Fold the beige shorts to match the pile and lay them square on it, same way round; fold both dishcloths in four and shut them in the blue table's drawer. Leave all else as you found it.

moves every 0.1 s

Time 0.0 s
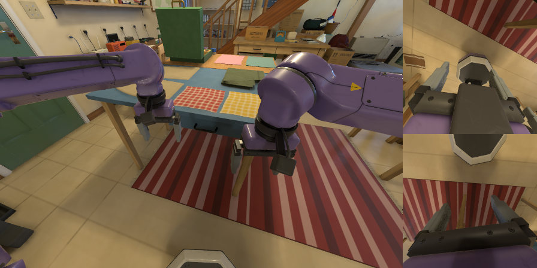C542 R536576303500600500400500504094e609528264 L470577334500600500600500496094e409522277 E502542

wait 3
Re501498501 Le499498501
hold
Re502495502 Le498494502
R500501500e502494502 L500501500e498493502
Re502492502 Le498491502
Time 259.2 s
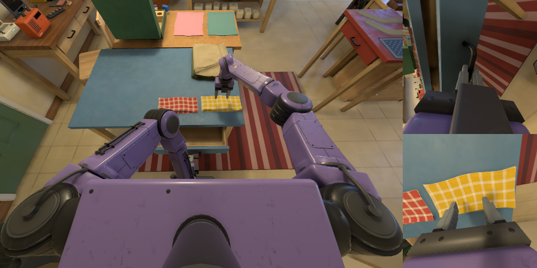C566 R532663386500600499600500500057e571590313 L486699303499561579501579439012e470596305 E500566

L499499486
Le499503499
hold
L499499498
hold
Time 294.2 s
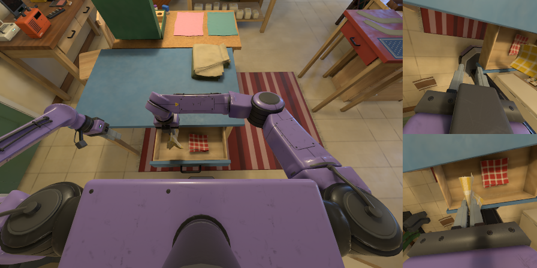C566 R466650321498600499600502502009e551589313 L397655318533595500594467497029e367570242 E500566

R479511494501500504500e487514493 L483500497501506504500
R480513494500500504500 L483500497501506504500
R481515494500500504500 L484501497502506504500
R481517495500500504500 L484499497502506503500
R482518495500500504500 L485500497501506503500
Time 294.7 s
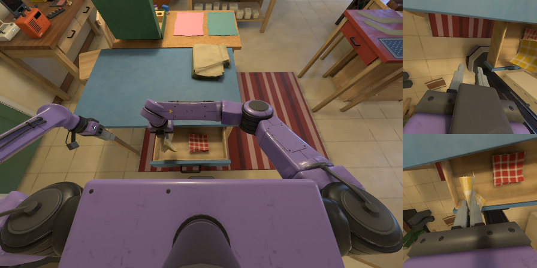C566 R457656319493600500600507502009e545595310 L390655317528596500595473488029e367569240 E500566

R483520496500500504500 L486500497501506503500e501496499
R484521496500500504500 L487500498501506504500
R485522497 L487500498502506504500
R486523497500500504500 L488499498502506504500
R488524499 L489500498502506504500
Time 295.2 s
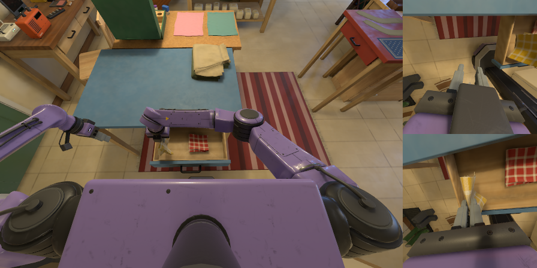C566 R450665318488599499599512502009e540601306 L384655316522597500595478479029e367568239 E500566

R489525499501501504500 L490500498501506504500
R491524500501501504500 L492500498501506503500
R492522501 L493500499501506503500
R495518501500500503500 L495500499501504502500
R496513501 L497500499501503502500
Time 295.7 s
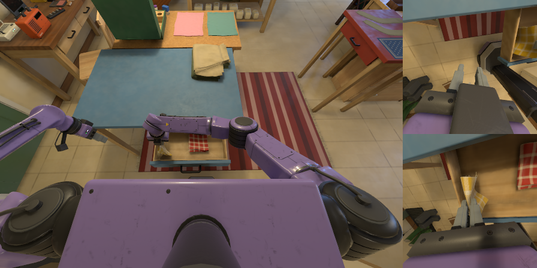C566 R447675318483599500599517501009e537606302 L381656315518598500594483471029e367568239 E500566

R499508501 L498500499
hold
hold
hold
hold
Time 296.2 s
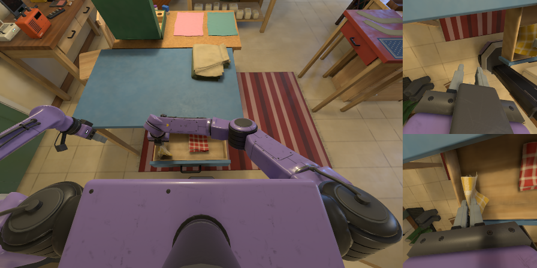C566 R446676318483599500599517501009e537607301 L380656315517598500594483470029e367568238 E500566

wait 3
R500500500500500501500
R500500500500500502500
R500500500500500503500
R501500500500500504500
R501501500500500505500
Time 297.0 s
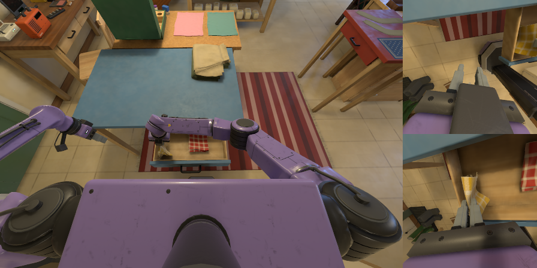C566 R446677318480598500598520501009e538608301 L380656315517598500594483470029e367568238 E500566

R501501500500500506500
R502502500500500507500
R502502500500500507500
R503503500500500507500
R502503500500500506500
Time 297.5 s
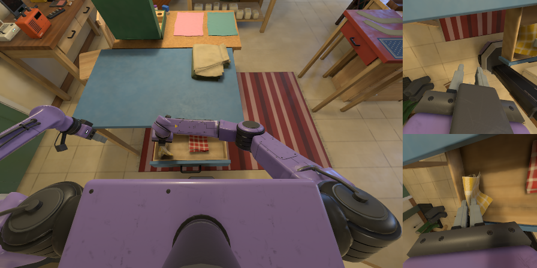C566 R447677318470595500595530501009e544611301 L380656315517598500594483470029e367568238 E500566

R503503500499500506500
R503503500499500506500
R504504500500500506500
R504504500500500506500
R504504500500500506500
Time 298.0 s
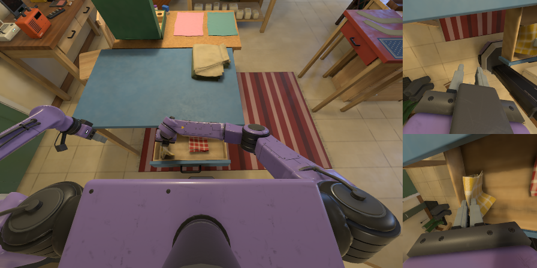C566 R448679318462592500592538501009e550615300 L380656315517598500594483470029e367568238 E500566

R504504500500500507500
R504505500500500507500
R505505500500500507500
R505504500500500506500
R506505500500500506500
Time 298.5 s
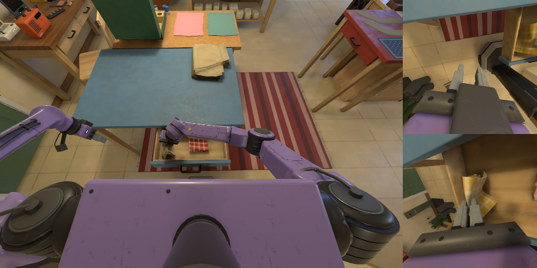C566 R450681318454589500589546501009e556619298 L380656315517598500594483470029e367568238 E500566

R506505500500500506500
R507506500499500506500
R508506500500500507500
R510506500500500506500
R512507500500500506500
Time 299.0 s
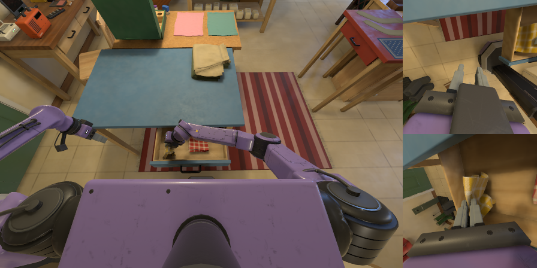C566 R454683318445584500584555501009e562623295 L380656315517598500594483470029e367568238 E500566

R513507500500500506500
R514509500499500507500
R514509500500500507500
R515509501500500506500e518510488
R516509501500500506500
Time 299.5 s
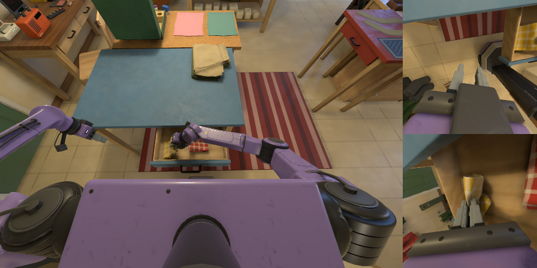C566 R460687318438578500578562501009e570626291 L380655315517598500594483470029e367568238 E500566

R515509500500500506500
R514509501500500506500 L500499500
R513509500500500505500
R513509501500500504500
R513510500500500503500
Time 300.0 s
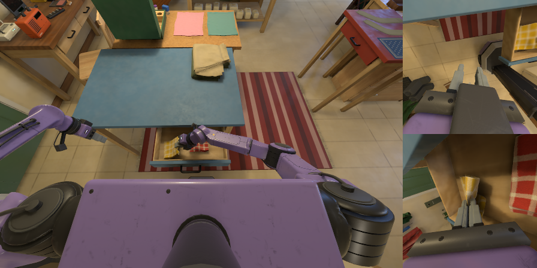C566 R466691319432573500573568501006e577628286 L380655315517598500594483470029e367568238 E500566

R512509501500500503500
R513510500500500503500
R512509500500500503500
R512510500500500503500
R512510501
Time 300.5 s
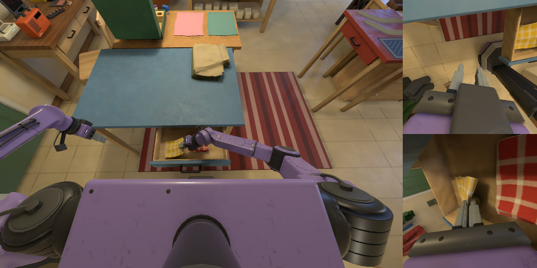C566 R471695319429570500570571501006e581629283 L380655315517598500594483470029e367568238 E500566

R512510500500500503500
R512510500
R511510500500500503500
R510509501
R508507500500500502500
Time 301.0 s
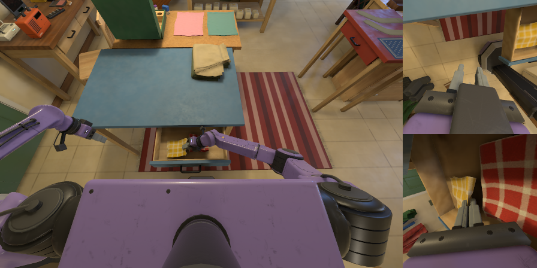C566 R475699319426568500568574501006e583630281 L380655315517598500594483470029e367568238 E500566

R506505500
hold
R502502500
hold
hold
hold
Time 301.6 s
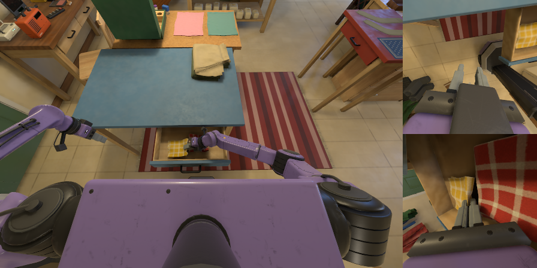C566 R477700319426567500567574501006e584630280 L380655315517598500594483470029e367568238 E500566

R500499500499500500503
R501499500499500500507
R501498500
R501498500500500500504
R501498500
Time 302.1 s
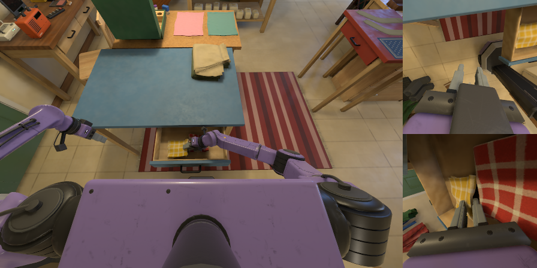C566 R477700319426567499567574500018e584630280 L380655315517598500594483470029e367568238 E500566

R502498500
R504497500500500499500
R505496500500500498500
R509495500500500496500
R513493500500500495503
